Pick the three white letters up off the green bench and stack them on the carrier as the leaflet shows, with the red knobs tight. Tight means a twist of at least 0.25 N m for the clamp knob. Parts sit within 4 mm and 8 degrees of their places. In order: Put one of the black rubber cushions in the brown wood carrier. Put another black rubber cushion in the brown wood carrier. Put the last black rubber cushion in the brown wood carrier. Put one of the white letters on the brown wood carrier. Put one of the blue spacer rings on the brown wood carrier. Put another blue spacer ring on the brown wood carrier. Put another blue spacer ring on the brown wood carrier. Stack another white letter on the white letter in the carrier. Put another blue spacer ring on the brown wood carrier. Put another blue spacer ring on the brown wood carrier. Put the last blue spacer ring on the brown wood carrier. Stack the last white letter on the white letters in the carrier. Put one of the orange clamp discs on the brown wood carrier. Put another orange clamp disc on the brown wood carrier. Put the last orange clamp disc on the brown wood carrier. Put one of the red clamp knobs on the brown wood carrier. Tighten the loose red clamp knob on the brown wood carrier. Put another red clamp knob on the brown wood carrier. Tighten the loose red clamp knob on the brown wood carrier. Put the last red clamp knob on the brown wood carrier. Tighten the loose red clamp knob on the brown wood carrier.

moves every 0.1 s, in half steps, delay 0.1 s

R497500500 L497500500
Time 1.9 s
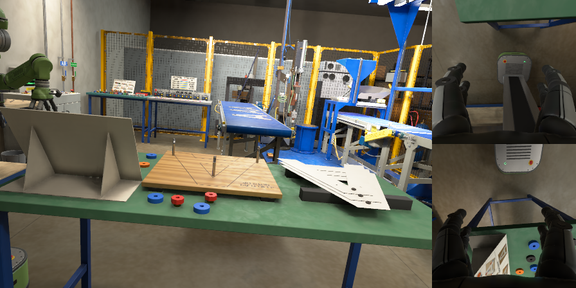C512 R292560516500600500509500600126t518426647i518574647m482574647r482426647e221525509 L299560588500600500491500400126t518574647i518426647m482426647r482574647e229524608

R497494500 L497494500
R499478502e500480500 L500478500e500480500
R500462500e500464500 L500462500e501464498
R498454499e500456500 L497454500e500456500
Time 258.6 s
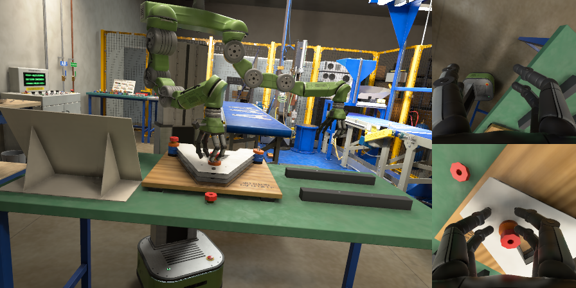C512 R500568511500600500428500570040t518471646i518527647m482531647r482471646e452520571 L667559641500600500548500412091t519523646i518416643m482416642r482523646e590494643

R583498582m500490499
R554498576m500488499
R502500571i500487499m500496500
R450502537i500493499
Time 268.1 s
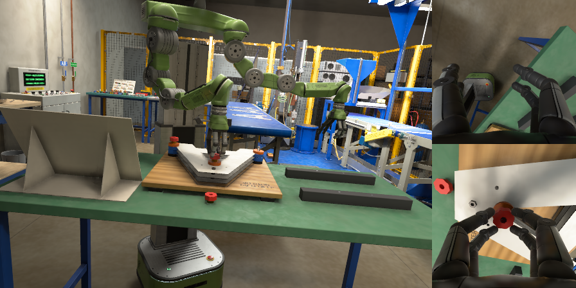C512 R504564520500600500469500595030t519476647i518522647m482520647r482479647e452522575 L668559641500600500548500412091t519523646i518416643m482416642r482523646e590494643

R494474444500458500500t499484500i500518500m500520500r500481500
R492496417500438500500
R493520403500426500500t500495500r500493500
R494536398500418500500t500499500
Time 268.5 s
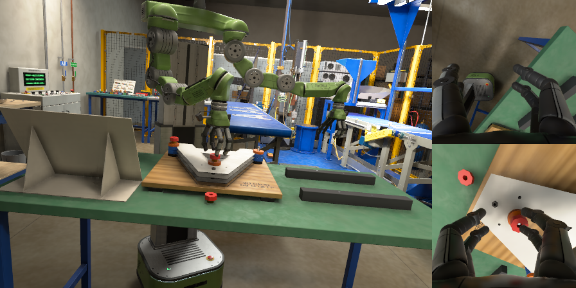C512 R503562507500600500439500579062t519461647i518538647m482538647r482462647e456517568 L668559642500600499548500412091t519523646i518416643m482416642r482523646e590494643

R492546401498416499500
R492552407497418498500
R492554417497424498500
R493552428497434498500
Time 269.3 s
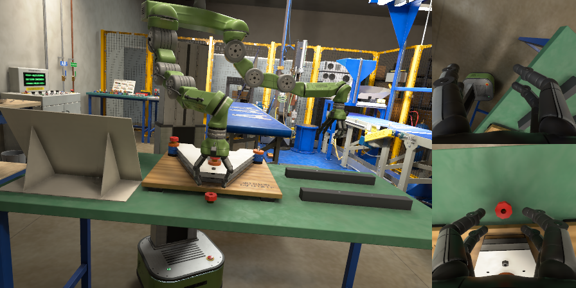C512 R502581477499600501400499504063t519460647i518540647m482540647r482460646e464508543 L668559641500600500548500412091t519523646i518416643m482416642r482523646e590494643

hold
R496500502498500499500
hold
hold
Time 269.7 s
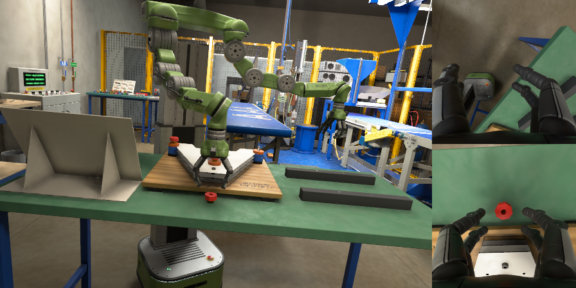C512 R502582477500600500400500504063t519460647i518540647m482540647r482460646e463509543 L668559642500600499548500412091t519523646i518416643m482416642r482523646e590494643

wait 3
R497498500
hold
R497498500
hold
hold
R496508502t500506500i500494500m500494500r500506500
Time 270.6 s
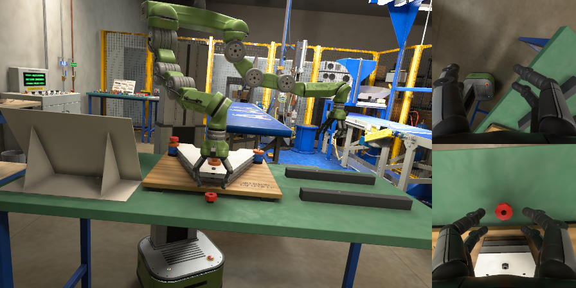C512 R502581477500600500400500504063t519460647i518540647m482540647r482460646e463509543 L668559641500600500548500412091t519523646i518416643m482416642r482523646e590494643

R496520502t500511500i500489500m500489500r500511500
R496536502t500512500i500488500m500488500r500512500
R498546503t500512500i500488500m500488500r500512500
R498540503t500513500i500488500m500488500r500512500
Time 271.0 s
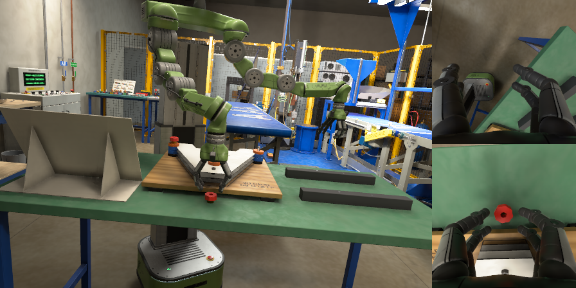C512 R502586477500600500400500504045t519470647i518531647m482531647r482469647e464510543 L668559642500600499548500412091t519523646i518416643m482416642r482523646e590494643

R499526502t500513500i500488500m500488500r500512500
R497512500t500506500i500489500m500489500r500510500
Rt500501500i500494500m500499500r500505500
Rt500504498i500496498m500496498r500503498
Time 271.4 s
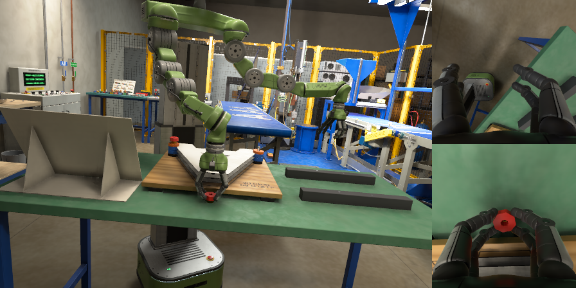C512 R502592477500600500400500504020t519482647i518519647m482519647r482481647e464511542 L668559641500600500548500412091t519523646i518416643m482416642r482523646e590494643

Rt500511496i500490495m500489495r500511495
Rt500515494i500483492m500481492r500518492
Rt500515494i500481492m500480492r500520492
hold
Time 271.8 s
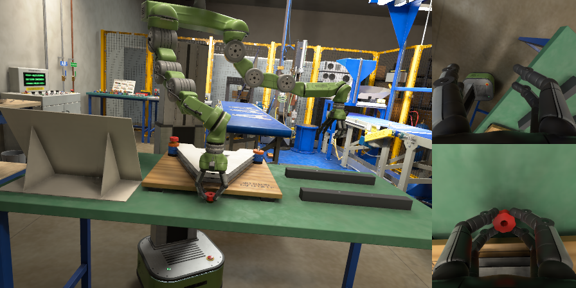C512 R502593477500600500400500504017t519485646i518517646m482518646r482483646e464511542 L668559642500600500548500412091t519523646i518416643m482416642r482523646e590494643

Rt499513495
Ri500481493
hold
R496496502
R497484500
R499470502500498500500
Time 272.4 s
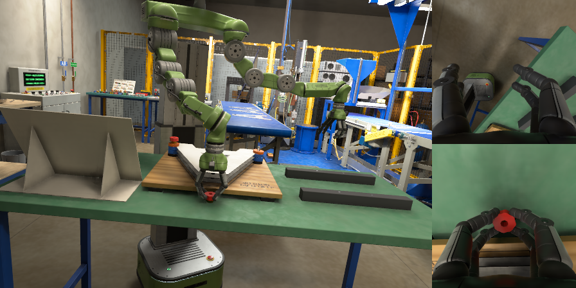C512 R502592477500600500400500504015t519486646i518517646m482518646r482483646e464511542 L668559641500600500548500412091t519523646i518416643m482416642r482523646e590494643

R501448508500494500500
R506430518500490500500
R522428540500482500500
R538436564502476501500
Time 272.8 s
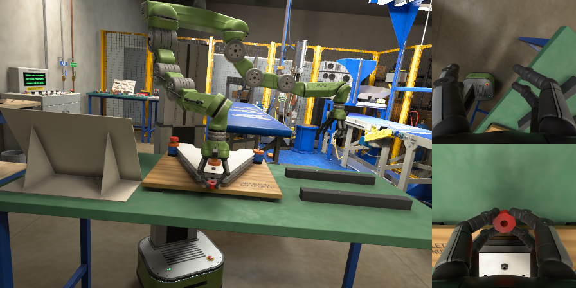C512 R504580479501600499400500498015t519486646i518517646m482518646r482483646e463511545 L668559641500600500548500412091t519523646i518416643m482416642r482523646e590494643

R547442579502470501500
R553444584502468501500
R553454588502466501500
R553460591503466500500
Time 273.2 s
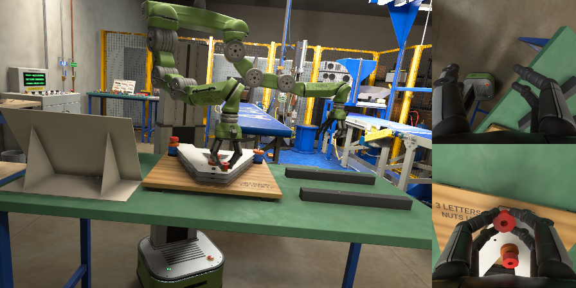C512 R516567498500600499404500473015t519486646i518517646m482518646r482483646e465510558 L668559642500600499548500412091t519523646i518416643m482416642r482523646e590494643

R552470595503466500500
R549476598502466501500
R549484603502468501500
R549486603503468500500
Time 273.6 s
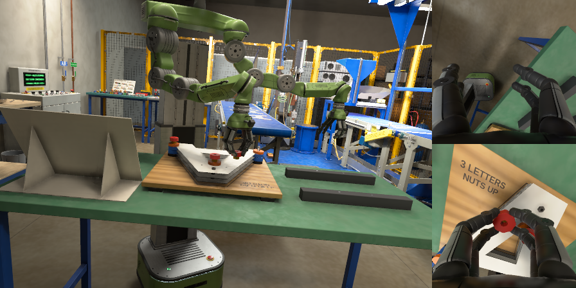C512 R526562516500600499412499453015t519486646i518517646m482518646r482483646e467510566 L668559641500600500548500412091t519523646i518416643m482416642r482523646e590494643

R547488604503466500500
R546490603502466501500
R544490602500468500500
R546490603501468498500
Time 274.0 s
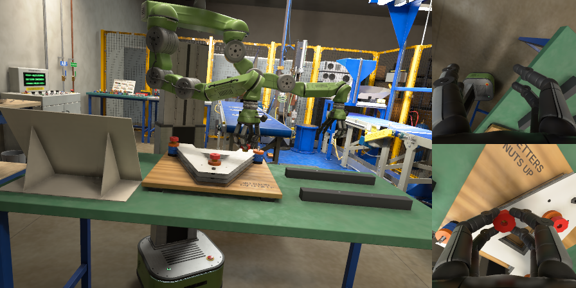C512 R537560541500600499428499431015t519486646i518517646m482518646r482483646e469510577 L668559642500600500548500412091t519523646i518416643m482416642r482523646e590494643

R546492603503466500500
R544492602503466500500
R544492602501468498500
R544494602501468498500
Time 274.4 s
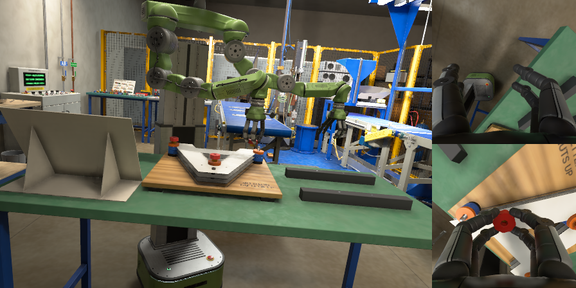C512 R546559561500600500445500416015t519486646i518517646m482518646r482483646e473509583 L668559641500600500548500412091t519523646i518416643m482416642r482523646e590494643

R539498595500472500500
R535500584500478500500
R525506558501484498500i501481492m501481493r501518493
R512514533
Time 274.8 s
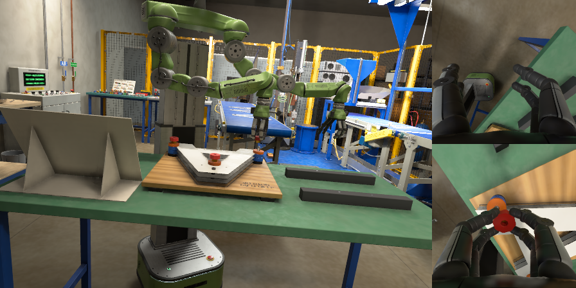C512 R555559580499600499462499407015t519486646i518517646m482518646r482483646e478507590 L668559642500600500548500412091t519523646i518416643m482416642r482523646e590494643

R502510514501498498500
hold
hold
R497498500501500498500
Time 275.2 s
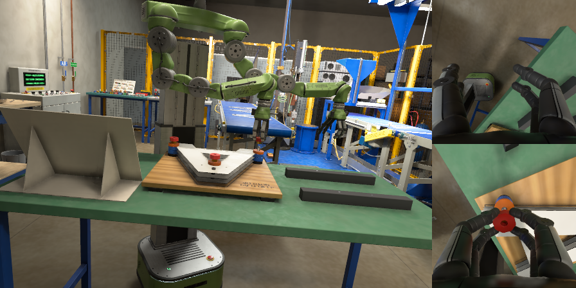C512 R556561583500600500464500407015t519486646i518517646m482518646r482483646e480508591 L668559641500600500548500412091t519523646i518416643m482416642r482523646e590494643

hold
hold
R498512499
R500526497
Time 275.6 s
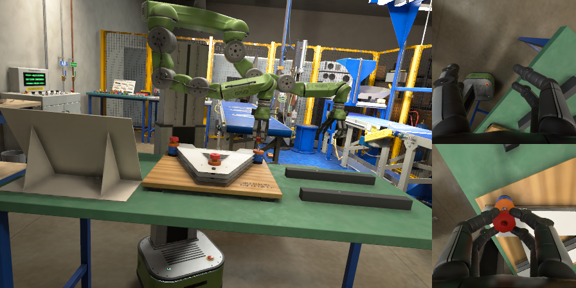C512 R556561583500600500464500407015t519486646i518517646m482518646r482483646e479508591 L668559642500600499548500412091t519523646i518416643m482416642r482523646e590494643

R498530499
R499526502500506500500
R497516500500544500500
R497504500498584499500
